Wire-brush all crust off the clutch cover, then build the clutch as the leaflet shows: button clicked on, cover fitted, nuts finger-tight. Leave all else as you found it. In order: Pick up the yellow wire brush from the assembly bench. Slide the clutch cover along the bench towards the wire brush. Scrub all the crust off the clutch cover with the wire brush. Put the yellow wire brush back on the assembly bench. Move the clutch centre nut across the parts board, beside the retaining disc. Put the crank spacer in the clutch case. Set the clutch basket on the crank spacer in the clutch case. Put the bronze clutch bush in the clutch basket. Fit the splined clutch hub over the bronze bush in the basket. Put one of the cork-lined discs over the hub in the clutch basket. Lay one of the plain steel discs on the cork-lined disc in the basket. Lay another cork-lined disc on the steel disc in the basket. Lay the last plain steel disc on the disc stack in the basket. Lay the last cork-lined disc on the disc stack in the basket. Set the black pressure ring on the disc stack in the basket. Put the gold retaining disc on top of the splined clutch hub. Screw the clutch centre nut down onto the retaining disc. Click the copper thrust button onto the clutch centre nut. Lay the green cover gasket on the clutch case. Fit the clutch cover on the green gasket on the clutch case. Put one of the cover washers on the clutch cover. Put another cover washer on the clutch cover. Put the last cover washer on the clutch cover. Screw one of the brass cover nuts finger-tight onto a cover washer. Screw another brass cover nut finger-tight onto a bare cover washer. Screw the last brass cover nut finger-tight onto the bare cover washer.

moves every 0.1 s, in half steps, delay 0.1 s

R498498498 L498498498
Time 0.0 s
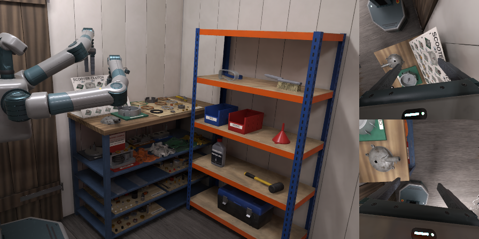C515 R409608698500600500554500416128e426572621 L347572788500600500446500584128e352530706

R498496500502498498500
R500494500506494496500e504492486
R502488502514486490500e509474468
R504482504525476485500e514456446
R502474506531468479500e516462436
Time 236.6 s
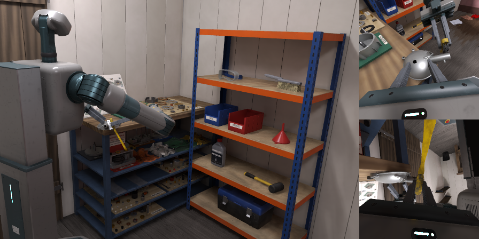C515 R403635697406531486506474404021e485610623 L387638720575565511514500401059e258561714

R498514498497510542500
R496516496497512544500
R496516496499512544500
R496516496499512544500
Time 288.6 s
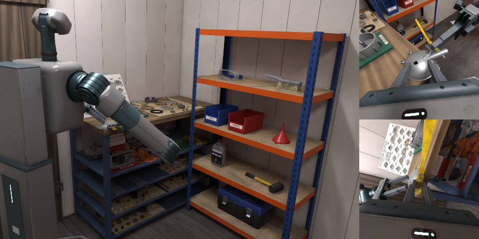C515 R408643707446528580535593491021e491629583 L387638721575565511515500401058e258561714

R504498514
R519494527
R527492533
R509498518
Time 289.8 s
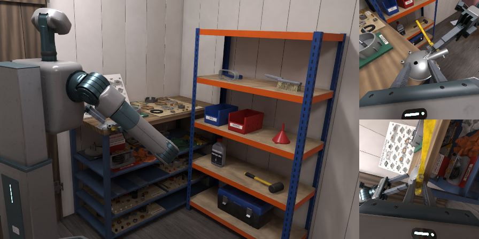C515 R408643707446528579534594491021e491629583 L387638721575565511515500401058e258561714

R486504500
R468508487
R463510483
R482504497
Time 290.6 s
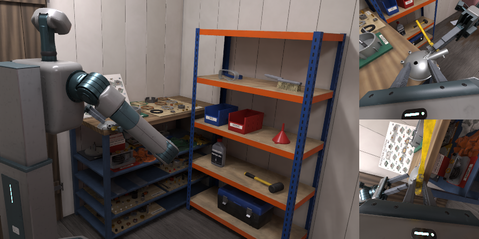C515 R408643707446528579534593491021e491629583 L387638721575565511515500401058e258561714

R486504500
R470508487
R463510483
R482504497
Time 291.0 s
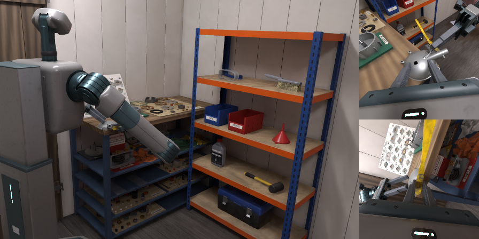C515 R408643707446528580535593491021e490630583 L387638721575565511515500401058e258561714

R504498514
R519494527
R527492531
R509498516
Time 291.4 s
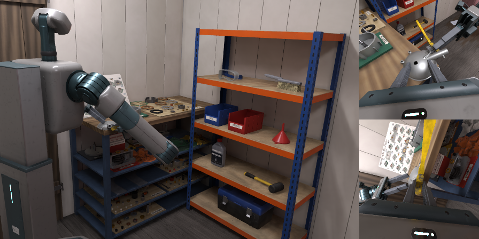C515 R408643707446528579534593491021e491629583 L387638721575565511515500401058e258561714

R486504500
R470508487
R463510483
R482504497
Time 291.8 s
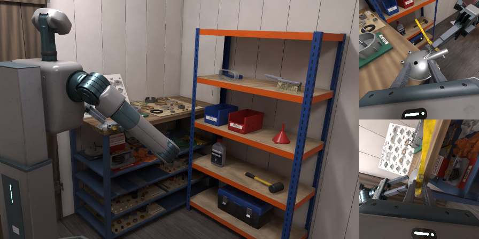C515 R408643707446528580535593491021e490630582 L387638721575565511515500401058e258561714

R504500514
R519494527
R527492531
R509498516e504494512
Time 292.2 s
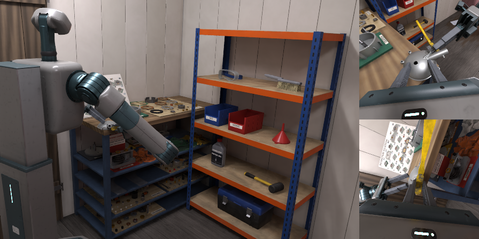C515 R408643707446528579534593491021e491629583 L387638721575565511515500401058e258561714

R486504500
R470508487
R463510481
R482506495
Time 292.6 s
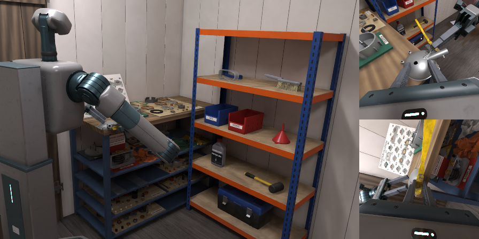C515 R408643707446528580535593491021e491629583 L387638721575565511515500401058e258561714

R504500514
R521494527
R527492533
R509498516
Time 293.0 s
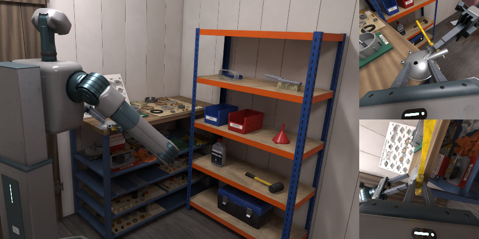C515 R408643707446528579534594491021e491629583 L387638721575565511515500401058e258561714

R488504502
R482506495
hold
R490502502
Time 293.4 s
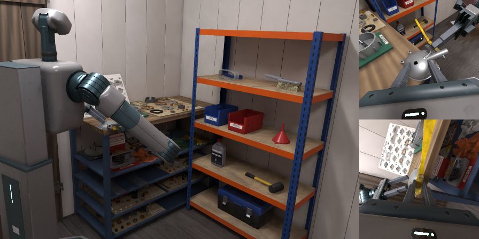C515 R409643707446528580534593491021e491629583 L387638721575565511515500401058e258561714

hold
hold
R480506495
R470508489
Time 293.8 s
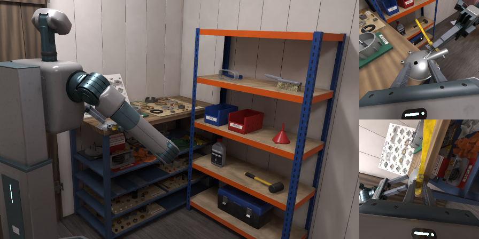C515 R408643707447528580535593491021e491630583 L387638721575565511515500401058e258561714

R482504497
R504498514
R521494527
R527492533
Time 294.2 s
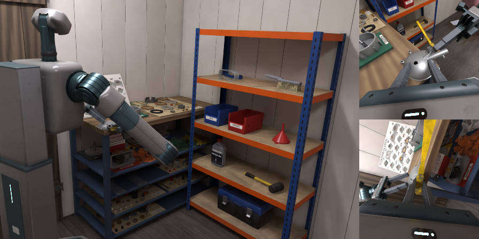C515 R407643706446528579534593491021e490631582 L387638721575565511515500401058e258561714

R509498516
R488502502
R482504495
hold
